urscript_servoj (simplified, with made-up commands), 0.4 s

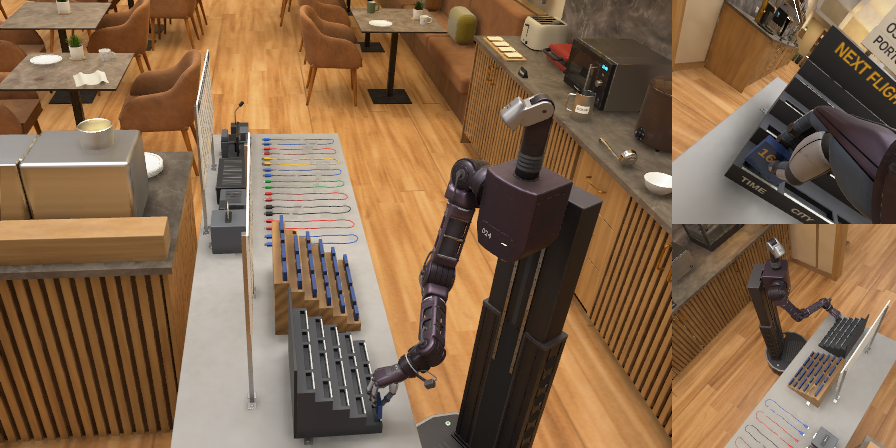R joints 19 -4 -48 69 -39 -70 89, 502 24 81, 26 -1 -97, 85 -48 23, 8, tips 12 26 104, 20 47 106, 5 47 105, -9 36 47, -18 35 42. Torso joints 906. Base. Camera 1283 876 1379, -49 -68 -54, -83 56 4
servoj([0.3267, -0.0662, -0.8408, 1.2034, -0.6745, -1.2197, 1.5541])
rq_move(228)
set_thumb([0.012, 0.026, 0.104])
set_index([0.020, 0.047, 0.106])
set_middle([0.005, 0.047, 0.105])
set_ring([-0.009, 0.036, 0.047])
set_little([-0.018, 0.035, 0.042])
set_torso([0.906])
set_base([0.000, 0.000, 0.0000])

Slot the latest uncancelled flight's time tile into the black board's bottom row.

servoj([0.3251, -0.0622, -0.8385, 1.2058, -0.6732, -1.2168, 1.5526])
rq_move(255)
set_thumb([0.013, 0.035, 0.102])
set_index([0.019, 0.044, 0.104])
set_middle([0.004, 0.042, 0.103])
set_ring([-0.009, 0.036, 0.046])
